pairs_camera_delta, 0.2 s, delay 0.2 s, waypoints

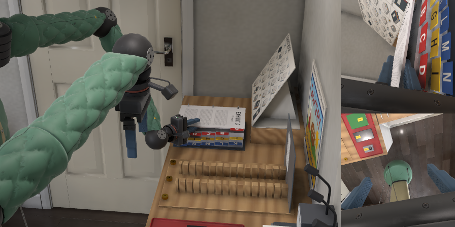R -76 59 1192, 2 89 45, -15 45 -88, 110. L 104 41 2083, 76 -25 61, 1 93 37, 20. Base. Camera 1081, -2 -89 -46

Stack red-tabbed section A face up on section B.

R: position x=-1 y=+0 z=+1 rotation rx=+0.0 ry=+0.1 rz=-0.1 | L: position x=-32 y=+8 z=-24 rotation rx=-9.4 ry=-0.4 rz=+1.1 grip=-1 | base forward=+0 left=+0 turn_left=+0.0
